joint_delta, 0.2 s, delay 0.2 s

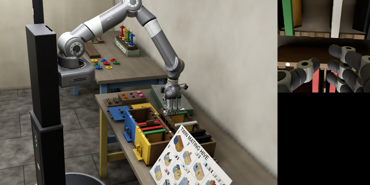R joints -2 56 -43 103 40 51 17, 529 -275 204, -1 -1 -100, -17 -99 1, 14, tips 0 -20 176, 30 18 178, 0 18 178, -30 17 178. Torso joints 931. Base. Camera -470 -1529 1083, 48 76 -44, 86 -50 6

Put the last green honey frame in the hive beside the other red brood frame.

R450559488376470573599501t500500500i500500500m500500500r500501500 B500500500
